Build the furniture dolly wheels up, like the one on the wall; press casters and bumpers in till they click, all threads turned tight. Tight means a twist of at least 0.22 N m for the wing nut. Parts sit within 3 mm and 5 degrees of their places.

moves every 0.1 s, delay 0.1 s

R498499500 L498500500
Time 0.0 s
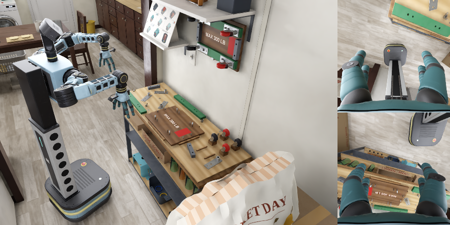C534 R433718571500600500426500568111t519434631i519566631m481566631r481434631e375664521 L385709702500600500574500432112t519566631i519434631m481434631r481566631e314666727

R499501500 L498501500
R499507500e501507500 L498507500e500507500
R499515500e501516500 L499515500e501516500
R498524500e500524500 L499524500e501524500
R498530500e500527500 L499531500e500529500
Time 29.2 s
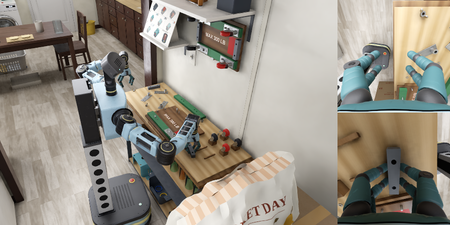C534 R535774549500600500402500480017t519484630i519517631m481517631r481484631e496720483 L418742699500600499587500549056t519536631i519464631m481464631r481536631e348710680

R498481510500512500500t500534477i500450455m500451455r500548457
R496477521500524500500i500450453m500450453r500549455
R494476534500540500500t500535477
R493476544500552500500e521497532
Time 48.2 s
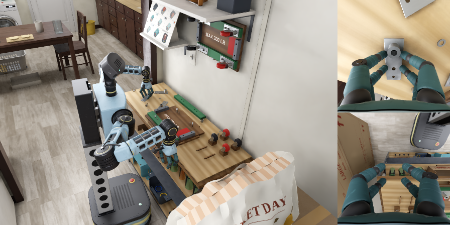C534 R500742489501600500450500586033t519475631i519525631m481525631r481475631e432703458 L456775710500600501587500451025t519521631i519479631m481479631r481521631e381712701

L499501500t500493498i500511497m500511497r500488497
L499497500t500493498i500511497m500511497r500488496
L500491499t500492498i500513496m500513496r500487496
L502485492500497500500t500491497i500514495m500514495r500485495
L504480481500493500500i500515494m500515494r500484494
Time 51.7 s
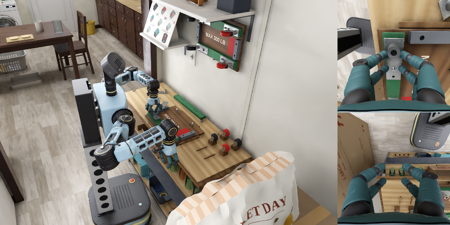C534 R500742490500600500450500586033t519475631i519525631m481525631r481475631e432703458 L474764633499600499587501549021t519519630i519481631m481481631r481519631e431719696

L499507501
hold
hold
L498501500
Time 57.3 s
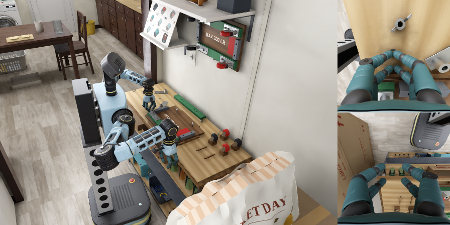C534 R500742490500600500450500586033t519475631i519525631m481525631r481475631e432703458 L464776660500600500587500550000t519506631i519491631m481492631r481507631e401719703

L499501500t500496498i500506497m500505498r500495498
Lt500494497i500508496m500507496r500493496
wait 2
L499498500
L499494500
L499485500500501499500
L499475498500503499500
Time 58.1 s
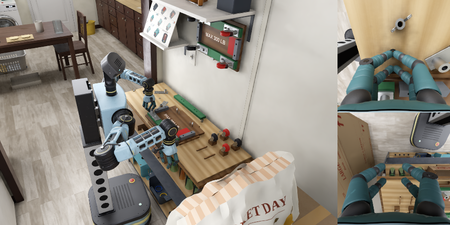C534 R500742490500600500450500586033t519475631i519525631m481525631r481475631e432703458 L464775660500600500587500550000t519506631i519491631m481494630r481506630e401719703

L501463490500515500500
L504456481500530500500
L507459471500545500500
L508468464500555500500
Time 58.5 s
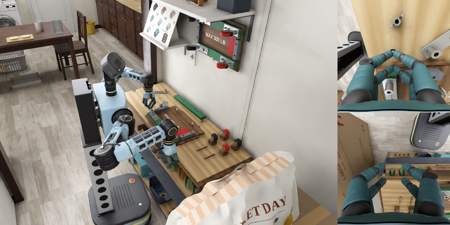C534 R500742490501600500450500586033t519475631i519525631m481525631r481475631e432703458 L465765658500600500592500538000t519506631i519491631m481494630r481506630e404717703

L508479461500561500500
L508487460500563500500e544500490
L508494460500563500500e543500488
L508498460500563500500
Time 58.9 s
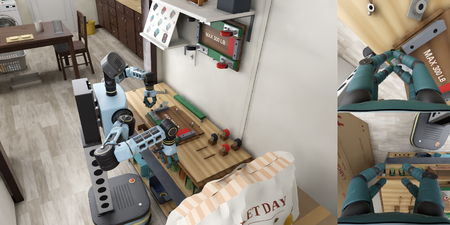C534 R500742490500600500450500586033t519475631i519525631m481525631r481475631e432703458 L468757646500600500597500476000t519506631i519491631m481494630r481506630e417717701

L509502459500563500500
L508505461500561500500
L507508467499552500500
L504510475499540500500
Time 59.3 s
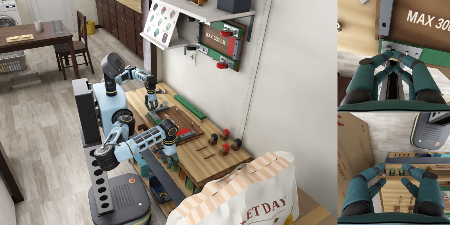C534 R500742490500600500450500586033t519475631i519525631m481525631r481475631e432703458 L471757633500600501559501419000t519506631i519491631m481494630r481506630e431717696

L502509485499524499500
L500507493499513499500
hold
hold
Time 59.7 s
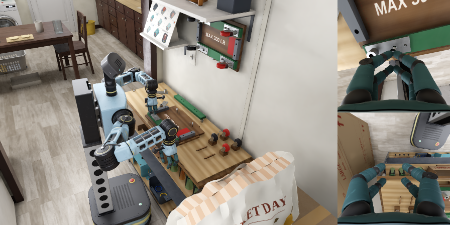C534 R500742490500600500450500586033t519475631i519525631m481525631r481475631e432703458 L472760626500600500526500404000t519506631i519491631m481494630r481506630e437719692

L499500500
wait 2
L500500500
L501502500
L501503500
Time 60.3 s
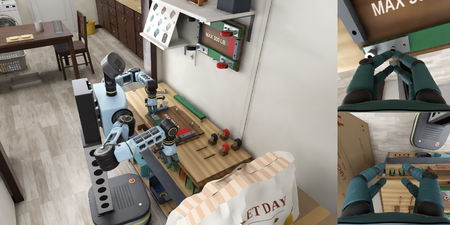C534 R500742490500600500450500586033t519475631i519525631m481525631r481475631e432703458 L472760626500600500525500403000t519506631i519491631m481494630r481506630e437720692

L500504500
L499503500
L499503500
L499503501
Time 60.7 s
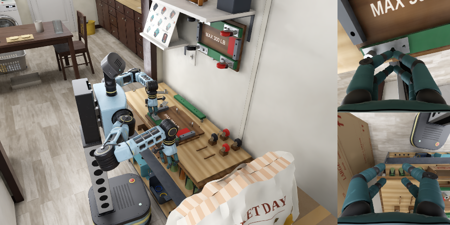C534 R500742490500600500450500586033t519475631i519525631m481525631r481475631e432703458 L473762626500600500525500403000t519506631i519491631m481494630r481506630e437720692

L499504501
hold
hold
hold
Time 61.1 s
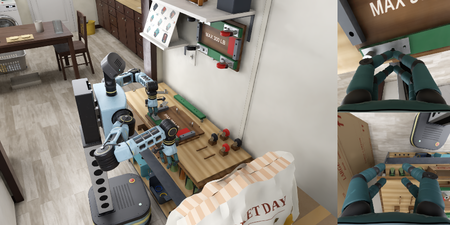C534 R500742490500600500450500586033t519475631i519525631m481525631r481475631e432703458 L473763626500600500525500403000t519505631i519491631m481494630r481506630e437721692

hold
Lt500497498i500507497m500505498r500496498
Lt500502499i500502498m500499499r500501499
Lt500508500i500496500m500494501r500507501
Lt500509500i500493500m500492501r500509501
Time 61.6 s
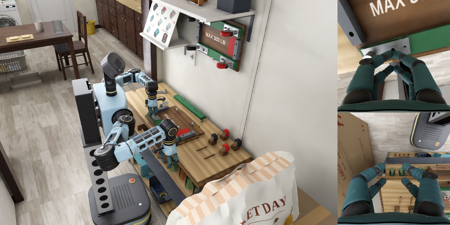C534 R500742490500600500450500586033t519475631i519525631m481525631r481475631e432703458 L473763626500600500525500403000t519506630i519492630m481493630r481507630e437721692

L499500500
hold
hold
hold
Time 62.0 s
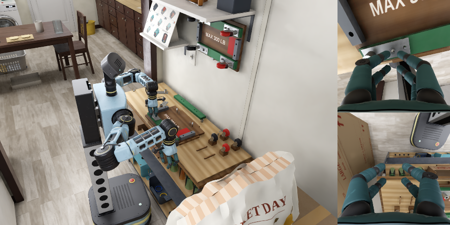C534 R500742490500600500450500586033t519475631i519525631m481525631r481475631e432703458 L473763626500600500525500403014t519515631i519485631m481485631r481515631e437721692

L499496501
L499490501
L498486503500499500500
L497486505501497500500
L492488519501490500500
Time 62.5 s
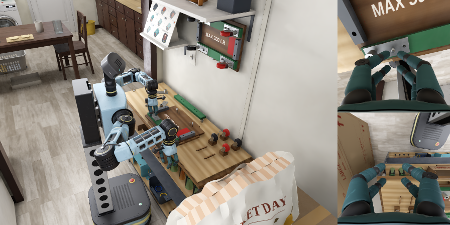C534 R500742490500600500450500586033t519475631i519525631m481525631r481475631e432703458 L473760626500600500525500403014t519515631i519485631m481485631r481515631e437720692

L486491541500479500500
L480495562500468500500
L476500575500461500500
L473505580500458500500
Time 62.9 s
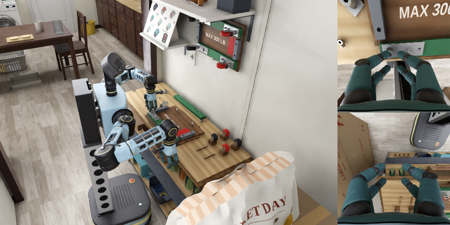C534 R500742490500600501450500586033t519475631i519525631m481525631r481475631e432703458 L469757639501600500547500412014t519515631i519485631m481485631r481515631e427718698

L473509581500458501500
L473511579501459501500
L475513574501462501500
L480512559501470500500
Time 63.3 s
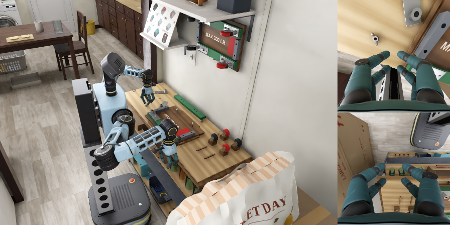C534 R500742490500600500450500586033t519475631i519525631m481525631r481475631e432703458 L461760665500600499581499442014t519515631i519485631m481485631r481515631e399715704

L487510538501480500500
hold
hold
hold
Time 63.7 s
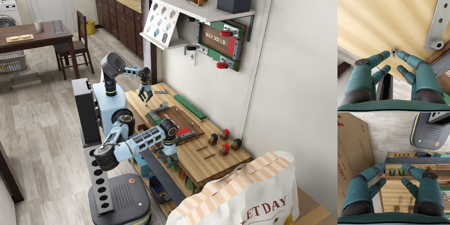C534 R500742490501600500450500586033t519475631i519525631m481525631r481475631e432703458 L457763677500600500592500462014t519515631i519485631m481485631r481515631e385712702

hold
L499500500
hold
L499502500
L500512500500501500500
L500522500
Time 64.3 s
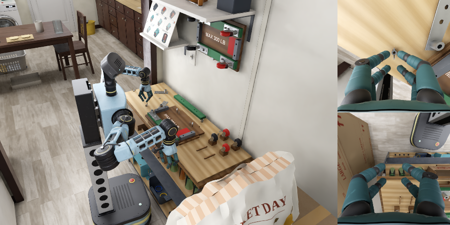C534 R500742490500600500450500586033t519475631i519525631m481525631r481475631e432703458 L457764677500600500592500462014t519515631i519485631m481485631r481515631e385712702

L500527500
L500524500
L499518500
L499512500t500496500i500504500m500505500r500495500
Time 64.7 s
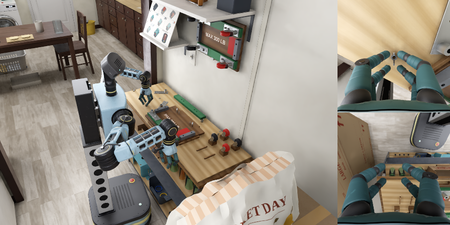C534 R500742490500600500450500586033t519475631i519525631m481525631r481475631e432703458 L457771677500600500592500461014t519515631i519485631m481485631r481515631e385713702

L499507500
Lt500496500i500504500m500505500r500495500
Lt500496500i500504500m500505500r500495500
Lt500496500i500504500m500505500r500495500
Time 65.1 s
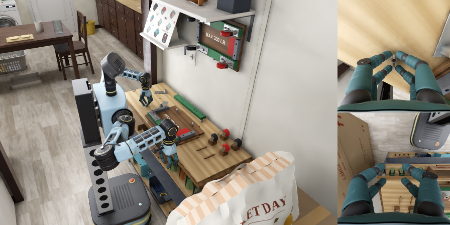C534 R500742490500600500450500586033t519475631i519525631m481525631r481475631e432703458 L457774677500600500592500461006t519511631i519488631m481490631r481511631e385714702

Lt500496500i500504500m500505500r500495500
Lt500496501i500504501m500500499r500500499
Lt500499499i500503498m500505497r500495497
Lt500496497i500509496m500511495r500489495
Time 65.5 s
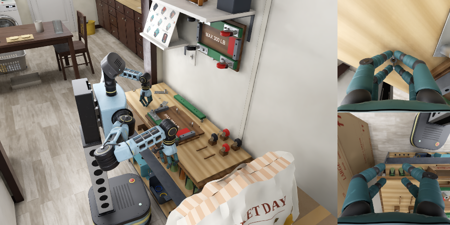C534 R500742490500600500450500586033t519475631i519525631m481525631r481475631e432703458 L457774677500600500592500461000t519507632i519491632m481492632r481509632e385714702

Lt500492495i500514492m500515493r500485493
Li500512494
Lt500493497
hold
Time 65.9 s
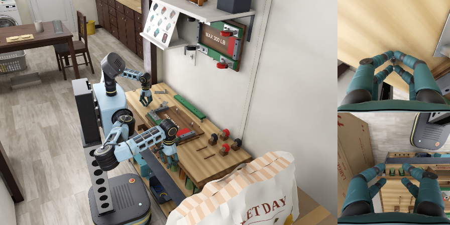C534 R500742490500600500450500586033t519475631i519525631m481525631r481475631e432703458 L457774677500600500592500461000t519507630i519492630m481493631r481508631e385714702

Lt500496498i500507497m500509496r500490496
L499499500
L499497500
L499493499500501500500
L501488497500502500500
L503482491500505500500
L510474474500514500500
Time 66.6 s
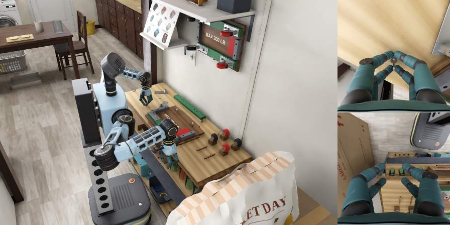C534 R500742490500600500450500586033t519475631i519525631m481525631r481475631e432703458 L458772677500600500592500460000t519507630i519492630m481493631r481508631e385714702

L518466454500524500500e544505506
L525464438500533500500e564506505
L528466429500537500500t500494498i500509496m500511495r500488495
L529472425500540500500t500493497i500510495m500512494r500487494
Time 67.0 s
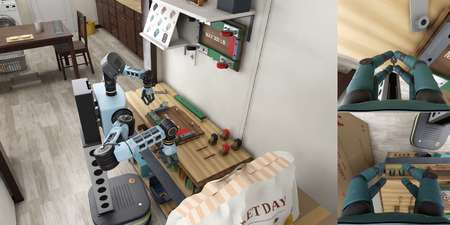C534 R500742490501600500450500586033t519475631i519525631m481525631r481475631e432703458 L463761663500600500578500438000t519507630i519492630m481493631r481508631e397715703

L530478423500540500500i500511495m500513494r500486494
L528487426499539500500t500493497
L526495432499536500500e572498471
L518503450499527500500m500514494r500486493e549494476
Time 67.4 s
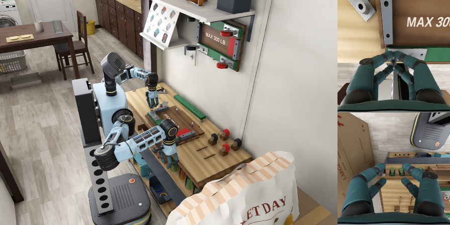C534 R500742490500600500450500586033t519475631i519525631m481525631r481475631e432703458 L473755639499600501544501410000t519507630i519492630m481493631r481508631e425717699

L511508468499517499500e527493486
L504510485
L501510495499503499500
Lt500494498i500509496m500512495r500488495
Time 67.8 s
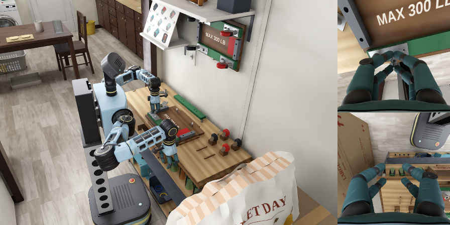C534 R500742489500600500450500586033t519475631i519525631m481525631r481475631e432703458 L477757628500600501526501403000t519507630i519492630m481493631r481508631e438715692

Lt500496499i500507497m500510496r500490496
Lt500496498m500510495
Lr500490495
hold
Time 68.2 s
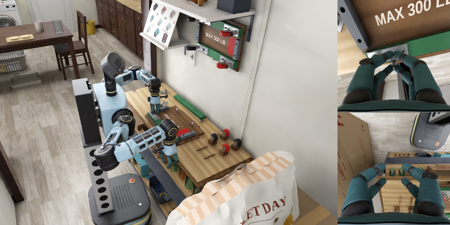C534 R500742490500600500450500586033t519475631i519525631m481525631r481475631e432703458 L477758627500600500525500403000t519507630i519492630m481493631r481508631e438716692

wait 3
L499500501
hold
hold
L499501501
L500503501500500501500
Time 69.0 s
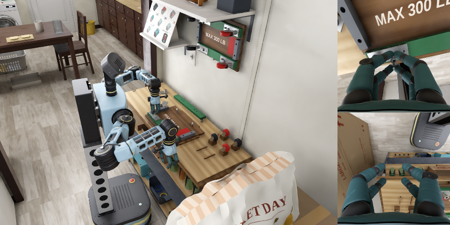C534 R500742490500600500450500586033t519475631i519525631m481525631r481475631e432703458 L477758628500600500525500403000t519507630i519492630m481493631r481508631e438716692

L500505501
L500505501
L499505501
L499505500
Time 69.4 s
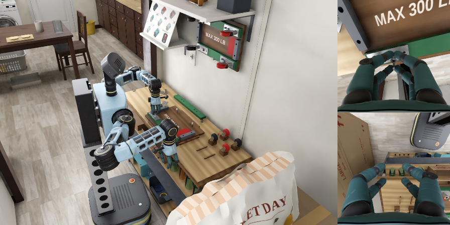C534 R500742490500600500450500586033t519475631i519525631m481525631r481475631e432703458 L477760628499600500525501403000t519507630i519492630m481493631r481508631e438716692

L499505500
L499505500
L499506501t500495498i500509496m500511495r500489495
L499506501t500494498m500512495r500488495
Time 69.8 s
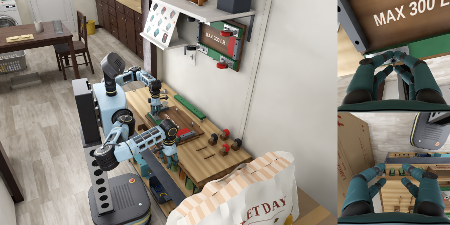C534 R500742490500600500450500586033t519475631i519525631m481525631r481475631e432703458 L477761628499600500525501403000t519507630i519492630m481493631r481508631e438717692

L499505501
Lt500496499i500507497m500510496r500490496
Lt500495498m500510495r500489495
L499501501t500494498i500509496m500511495r500487495
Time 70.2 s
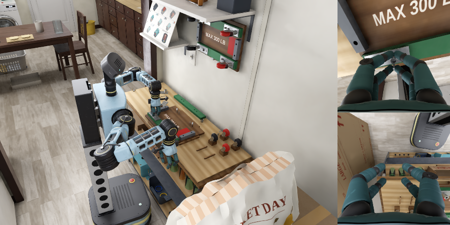C534 R500742489500600500450500586033t519475631i519525631m481525631r481475631e432703458 L477763628499600500525500403000t519507630i519493630m481493631r481508631e438718692

Lt500493497i500510495m500513494r500486494
Li500511495r500485493
L499501501500503500500
L499501501500516500500m500513493r500486493
L499501501500532500500
L499501501500545500500
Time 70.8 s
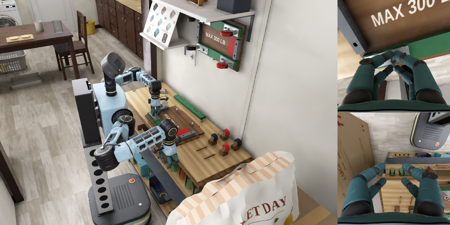C534 R500742489500600500450500586033t519475631i519525631m481525631r481475631e432703458 L477763628499600500517501402000t519507630i519493630m481493631r481508631e438718692

L499501501500550500500
L499501501500549500500
L499501501500544500500
L499501501500538500500
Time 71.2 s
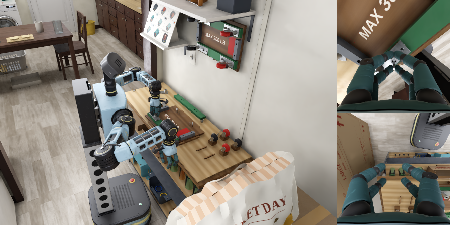C534 R500742489500600500450500586033t519475631i519525631m481525631r481475631e432703458 L477763628499600501466500406000t519507630i519493630m481494630r481508631e438718692

L499501501500532500500
L499501501500526500500
L499501501500521500500
L499501501500514500500
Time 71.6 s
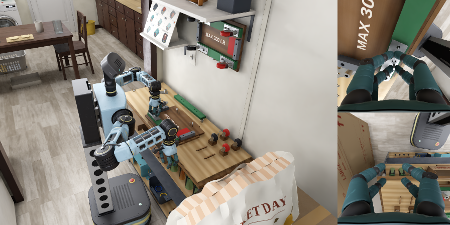C534 R500742489500600500450500586033t519475631i519525631m481525631r481475631e432703458 L477763627499600501436500423000t519507630i519493630m481494630r481508631e438718692

hold
hold
hold
hold
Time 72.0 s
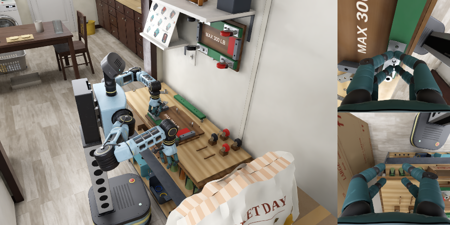C534 R500742489500600500450500586033t519475631i519525631m481525631r481475631e432703458 L477763627499600501429500430000t519507630i519493630m481494630r481508631e438718692

L499500501
hold
hold
Lt499493497m501512495
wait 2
L499500501
hold
Lt500495498i500508497m500509496r500489496
Lt500499499i500502499m500503499r500497499
Lt500501500i500499500m500499500r500501500
Lt500503500i500497500m500496500r500503500
Lt500505500i500495500m500493500r500505500
Lt500507500i500493500m500492500r500506499
Lt500505501i500496501m500495500
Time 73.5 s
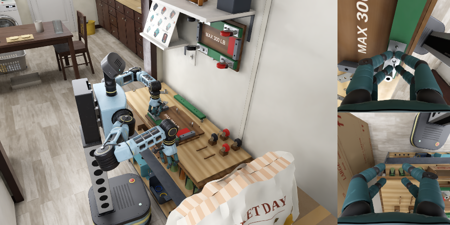C534 R500742490500600500450500586033t519475631i519525631m481525631r481475631e432703458 L477763628499600501429500430004t518510630i519490631m481490631r481511632e438718692

Lr500502500
L499498500i500499500
L499490500
L499483501t500494500i500505500m500505500r500495500
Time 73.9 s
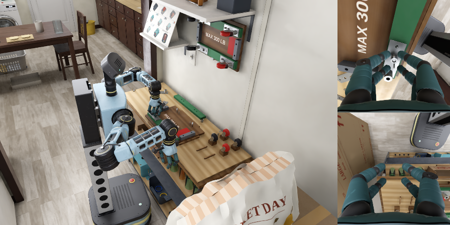C534 R500742490500600500450500586033t519475631i519525631m481525631r481475631e432703458 L477763628499600501429500430014t518515631i519486631m481485631r481516631e438718692

L500480503i500505500
L504482510501501499500t500494500m500505500r500494500
L516488528505502497500t500494500i500505500m500505500r500495500
L529493547508503495500t500494500i500505500m500505500r500495500
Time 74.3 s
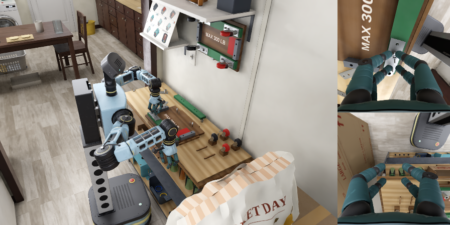C534 R500742490500600500450500586033t519475631i519525631m481525631r481475631e432703458 L478757628500600502429501430004t518510631i519489631m481489631r481511631e439715692

L539498562511504494500i500505500m500505500r500494500
L543501569512505493500t500497499i500503499m500503499r500496499
L544503572514506492500t500495497i500507497m500506497r500494497
L544504573514506492500t500495498m500506498
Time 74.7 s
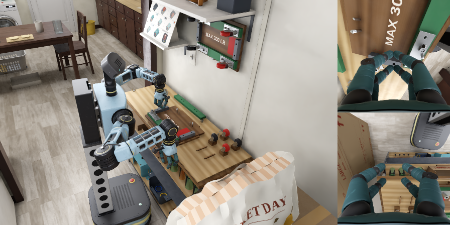C534 R500742490500600500450500586033t519475631i519525631m481525631r481475631e432703458 L489756645505599511426511433000t518506632i519492632m481493632r481507632e435714694

L544504573514505491500r500494497
L545505573514505491500m500506498r500494498
L545506573514505491500
L544507572513506491500t500496498i500506498r500495498
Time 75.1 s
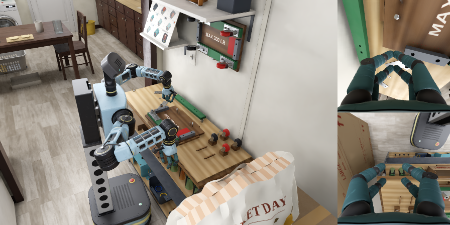C534 R500742490501600500450500586033t519475631i519525631m481525631r481475631e432703458 L504757668515596524424526440000t518505631i519493631m481494631r481506631e432713696

L542507569513506491500t500497498m500505498
L538506563512505492500i500505498
L530505551510504493500
L522504537507503495500
